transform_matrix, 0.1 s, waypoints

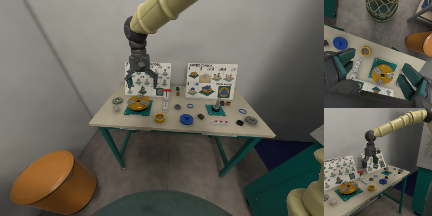R 625 116 300, 0 0 -100, 0 100 0, 112. Base. Camera 135 3 567, 77 3 -64, 3 -100 0
matrix: -1.000 0.000 -0.001 0.625 0.000 1.000 0.000 0.116 0.001 0.000 -1.000 0.300; gripper: 0.112
base: 0.000 0.000 0.000

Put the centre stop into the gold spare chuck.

matrix: -1.000 0.000 0.000 0.625 0.000 1.000 0.000 0.116 0.000 0.000 -1.000 0.300
base: 0.030 0.001 0.038
